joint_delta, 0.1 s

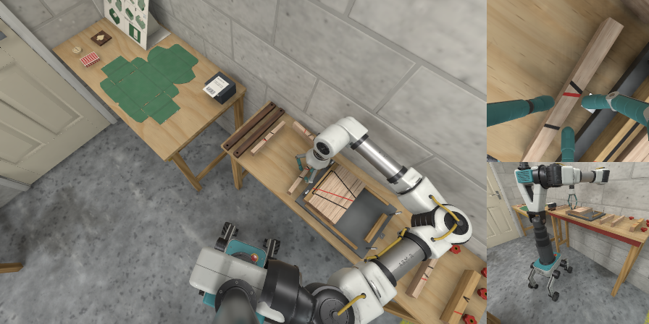R joints 92 45 -87 106 -92 91 -10, 488 -132 872, 0 0 -100, -33 -95 0, 35, tips 0 -24 199, 21 12 200, -21 12 200. Torso joints 286. Base. Head 20 69. Camera 109 11 1785, 34 13 -93, 34 -94 -1

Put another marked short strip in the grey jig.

R491500496500491492501499t500499500i500500500m500500500 B500500500
